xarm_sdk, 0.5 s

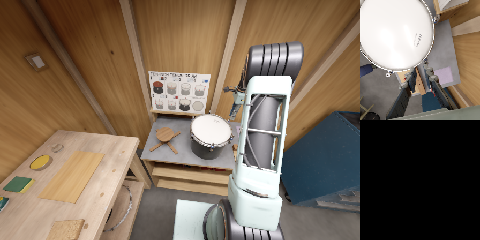R 590 -128 286, 0 -1 -100, 100 -6 0, 23. Base. Camera 0 143 809, 70 7 -71, 11 -99 0
arm.set_servo_cartesian([590.2, -128.3, 286.2, 179.9, 0.4, 86.7])
arm.set_gripper_position(141)
base.move(0.0, 0.0, 0.0)

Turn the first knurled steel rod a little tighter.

arm.set_servo_cartesian([558.5, -128.3, 283.9, 180.1, 0.0, 151.4])
